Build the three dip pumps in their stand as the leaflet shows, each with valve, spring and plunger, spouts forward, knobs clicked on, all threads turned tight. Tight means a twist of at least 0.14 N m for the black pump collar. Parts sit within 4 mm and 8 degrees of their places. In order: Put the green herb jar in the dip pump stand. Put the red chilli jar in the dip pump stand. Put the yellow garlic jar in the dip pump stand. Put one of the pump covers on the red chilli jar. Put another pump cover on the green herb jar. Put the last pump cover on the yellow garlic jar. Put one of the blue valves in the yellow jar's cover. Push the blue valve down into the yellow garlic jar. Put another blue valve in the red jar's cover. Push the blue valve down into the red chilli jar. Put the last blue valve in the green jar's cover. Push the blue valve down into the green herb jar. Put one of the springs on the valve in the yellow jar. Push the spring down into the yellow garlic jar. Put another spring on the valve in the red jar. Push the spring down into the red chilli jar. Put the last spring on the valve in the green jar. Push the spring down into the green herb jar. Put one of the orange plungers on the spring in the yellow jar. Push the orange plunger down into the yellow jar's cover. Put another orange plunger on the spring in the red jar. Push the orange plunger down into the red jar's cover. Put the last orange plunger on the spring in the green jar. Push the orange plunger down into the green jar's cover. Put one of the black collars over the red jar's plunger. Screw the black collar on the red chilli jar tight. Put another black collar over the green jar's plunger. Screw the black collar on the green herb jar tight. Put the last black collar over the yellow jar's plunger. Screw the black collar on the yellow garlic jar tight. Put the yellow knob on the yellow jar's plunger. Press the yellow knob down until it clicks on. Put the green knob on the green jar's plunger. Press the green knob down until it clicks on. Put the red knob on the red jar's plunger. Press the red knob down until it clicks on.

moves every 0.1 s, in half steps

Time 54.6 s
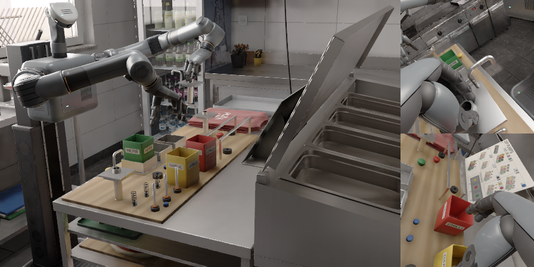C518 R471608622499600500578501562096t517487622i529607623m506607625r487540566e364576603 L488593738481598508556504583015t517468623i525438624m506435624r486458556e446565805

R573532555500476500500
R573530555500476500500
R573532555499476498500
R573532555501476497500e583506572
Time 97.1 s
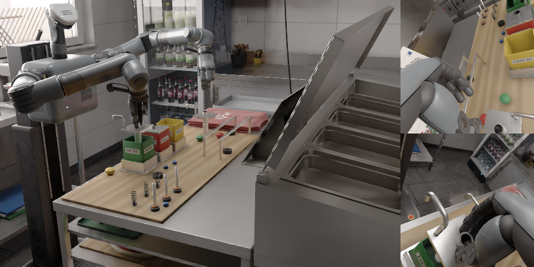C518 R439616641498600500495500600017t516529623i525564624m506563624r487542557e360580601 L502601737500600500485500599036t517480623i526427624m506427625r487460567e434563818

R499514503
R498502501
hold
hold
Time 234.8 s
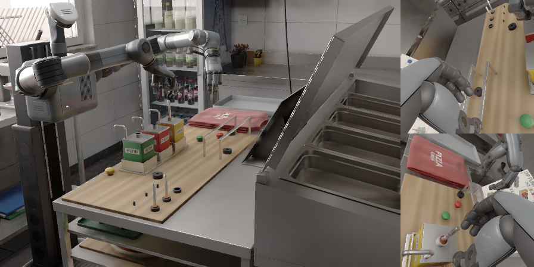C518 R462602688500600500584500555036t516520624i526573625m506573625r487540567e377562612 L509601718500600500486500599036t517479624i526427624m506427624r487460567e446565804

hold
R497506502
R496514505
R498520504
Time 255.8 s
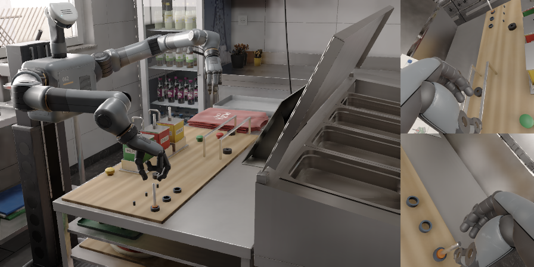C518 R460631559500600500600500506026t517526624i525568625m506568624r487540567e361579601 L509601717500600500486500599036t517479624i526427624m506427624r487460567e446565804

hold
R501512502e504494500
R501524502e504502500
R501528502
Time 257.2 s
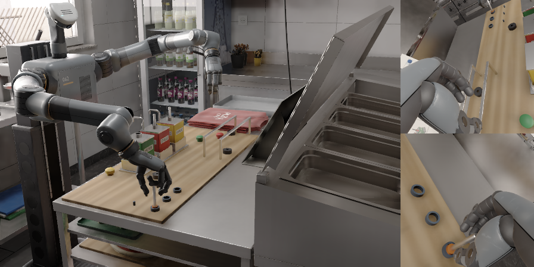C518 R461642559500600500600500506026t517526624i525568625m506568624r487540567e362583602 L509601717500600500486500599036t517479624i526427624m506427624r487460567e446565804

Rt500505500i499493499m500495500
hold
Rt500504500i500496500m500495500
Rt500504500i500496500m500495500
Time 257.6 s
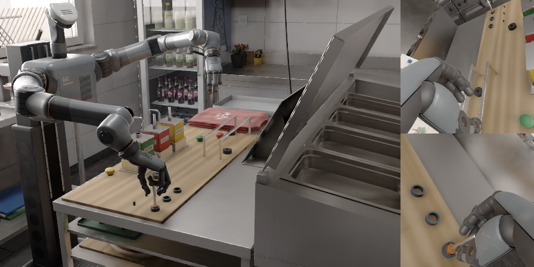C518 R461642559500600500600500506015t517530624i525562624m506564624r487540567e362583602 L509601717500600500486500599036t517479624i526427624m506427624r487460567e446565804

Rt500504500i500496500m500495500
Rt500504500i500496500m500495500
Rt500504500i500496500m500495500
Rt500504500i500496500m500495500
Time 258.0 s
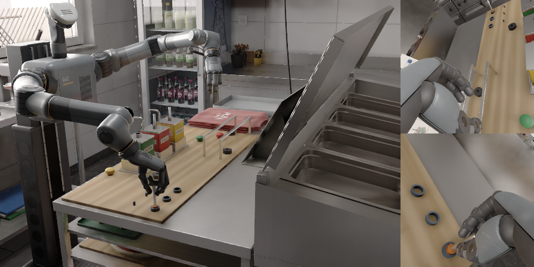C518 R461642559500600500600500506006t517535624i524557624m506557625r487540567e362583602 L509601717500600500486500599036t517479624i526427624m506427624r487460567e446565804

Rt500504500i500496500m500495500
Rt500505500i500495500m500495500
Rt500503499i500499499m500499499
Rt501507497i500498498m500498498r500500497
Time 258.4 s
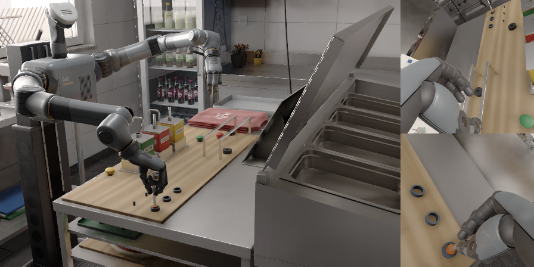C518 R461642559500600500600500506001t517537624i524554625m506554625r487540567e362583602 L509601717500600500486500599036t517479624i526427624m506427624r487460567e446565804

Ri500499499
Rt500508497i500496499m500495498r500500497
Rt500507499r500500497
hold
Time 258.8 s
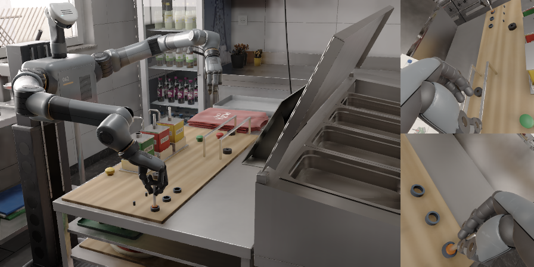C518 R461642559500600500600500506000t517538623i524554624m506554624r487540563e362583602 L509601717500600500486500599036t517479624i526427624m506427624r487460567e446565804

hold
Rr500500497
R500498500
R500488500
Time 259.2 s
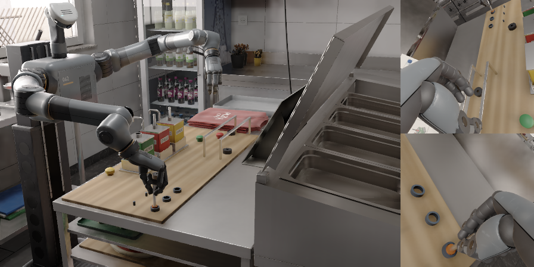C518 R461642559500600500600500506000t517539624i524554624m506554625r487540560e362583602 L509601717500600500486500599036t517479624i526427624m506427624r487460567e446565804

R499474503r500501498
R496458514501498502500
R493450532502496503500
R488450555501494506500
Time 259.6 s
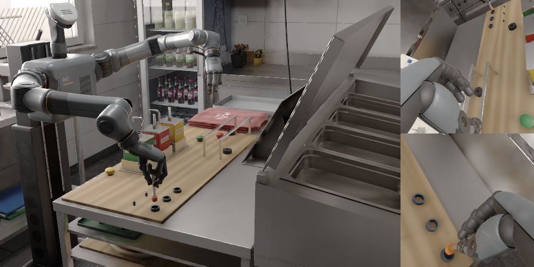C518 R460635562499600500600501507000t517539624i524554624m506554625r487541558e359579601 L509601717500600500486500599036t517479624i526427624m506427624r487460567e446565804

R483454579502490508500e457462493
R482458589504490507500e458464494
R483458591504490507500e466468497
R483460591505488509500
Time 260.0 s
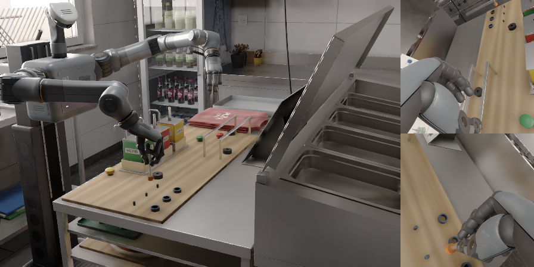C518 R456625580494600502599506514000t517539624i524554624m506554625r487541558e351572599 L509601717500600500486500599036t517479624i526427624m506427624r487460567e446565804

R482458589505488509500
R483458591505488509500
R483458591505488509500
R481460592503488510500
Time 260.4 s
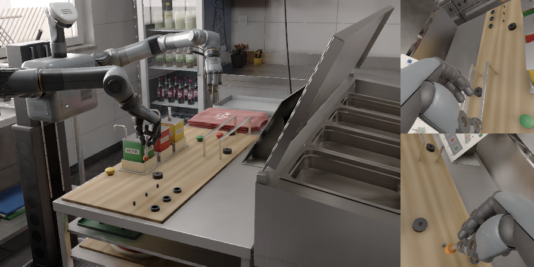C518 R452617600487599504597512523000t517539624i524554624m506554625r487541558e347567599 L509601717500600500486500599036t517479624i526427624m506427624r487460567e446565804

R482462589502490508500
R483464591504490507500e499478505
R481464592505488509500
R482464593505488509500
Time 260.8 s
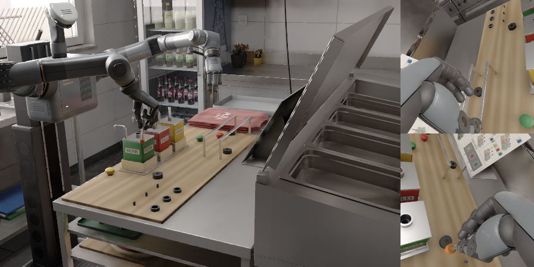C518 R448608619481598504594517531000t517539624i524554624m506554625r487541558e346563600 L509601717500600500486500599036t517479624i526427624m506427624r487460567e446565804

R482466593505490509500
R483470591505490509500
R484478581504490507500
R490502552503494505500
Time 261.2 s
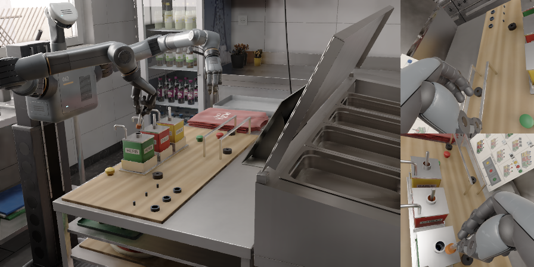C518 R444602639475597505590521538000t517539624i524554624m506554625r487541558e349561601 L509601717500600500486500599036t517479624i526427624m506427624r487460567e446565804

R496524521
R498522504
hold
R499500498
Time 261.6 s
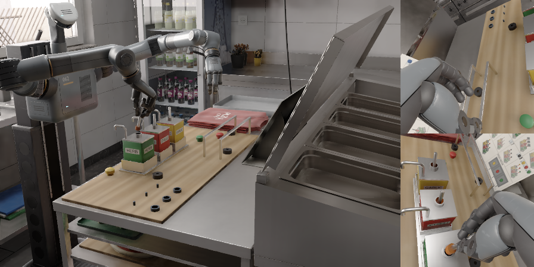C518 R443606641474596506589522539000t517539624i524554624m506554625r487541558e349562601 L509601717500600500486500599036t517479624i526427624m506427624r487460567e446565804

R500500500500498500500
hold
hold
hold
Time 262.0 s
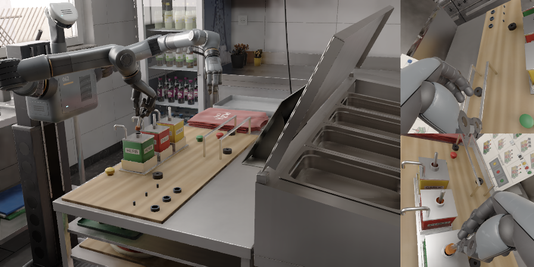C518 R443606641474596505589522540000t517539624i524554624m506554625r487541558e350562601 L509601717500600500486500599036t517479624i526427624m506427624r487460567e446565804

hold
hold
R499504498501500497500
R499508498500502496500
R496508498500502496500
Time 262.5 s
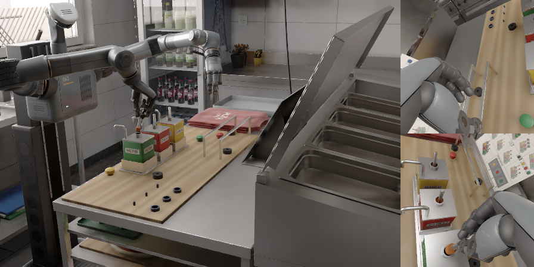C518 R443607641475597506590520540000t517539624i524554624m506554625r487541558e348562601 L509601717500600500486500599036t517479624i526427624m506427624r487460567e446565804

R496508498e493496500
R499510498e498496501
R502508499
R503506501
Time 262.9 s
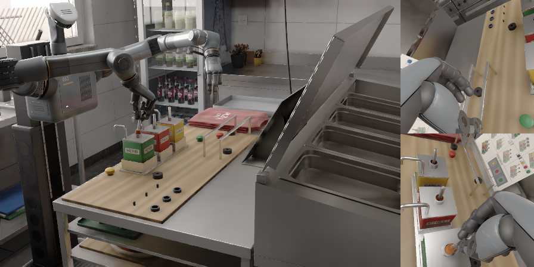C518 R443609641476597506590520539000t517539624i524554624m506554625r487541558e348562601 L509601717500600500486500599036t517479624i526427624m506427624r487460567e446565804

R503504501
hold
R502502499
hold
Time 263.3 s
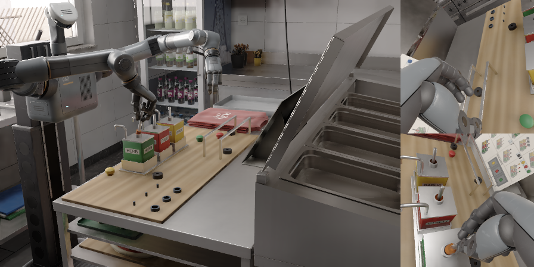C518 R443609641476597506590520539000t517539624i524554624m506554625r487541558e348562601 L509601717500600500486500599036t517479624i526427624m506427624r487460567e446565804

R500502500499500498500
R498502501499500494500
R494502501498500489500
R488500503497500486500
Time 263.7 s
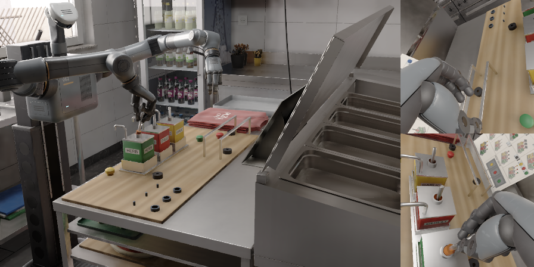C518 R443610641480598505591516539000t517539624i524554624m506554625r487541558e346562601 L509601717500600500486500599036t517479624i526427624m506427624r487460567e446565804

R486500503496500484500
R486502503496500484500
R488504503496500486500
R489506502497500488500
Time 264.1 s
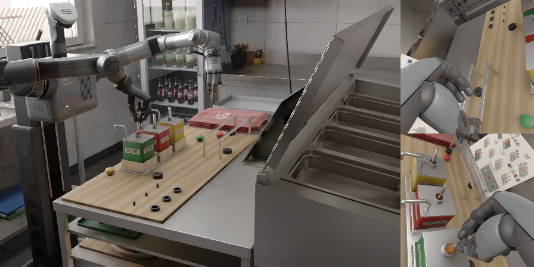C518 R441611641492600502592507539000t517539624i524554624m506554625r487541558e338562600 L509601717500600500486500599036t517479624i526427624m506427624r487460567e446565804

R492508502498500489500
R494510501
R498510501
hold
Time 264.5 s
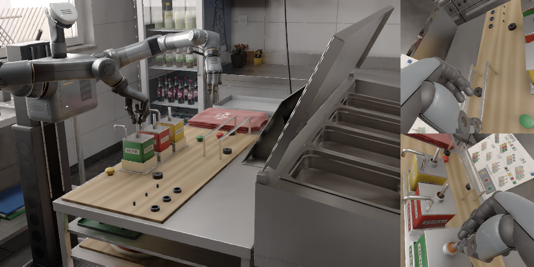C518 R440613642497600501592503539000t517539624i524554624m506554625r487541558e335562600 L509601717500600500486500599036t517479624i526427624m506427624r487460567e446565804

R500502500
R500500500
hold
Rr500501500
Rt500503498i500500499m500500499r500501501
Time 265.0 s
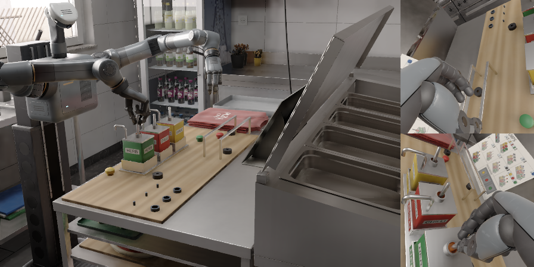C518 R440613642497600501592503539000t517539624i524554624m506554625r487541558e335562600 L509601717500600500486500599036t517479624i526427624m506427624r487460567e446565804

Rt500492500i501510501m500510500r500499505
Rt500484500i502516500m500517500r500498508
Rt500482500i502518500m500517500
Rt500488500i501511500r500500504
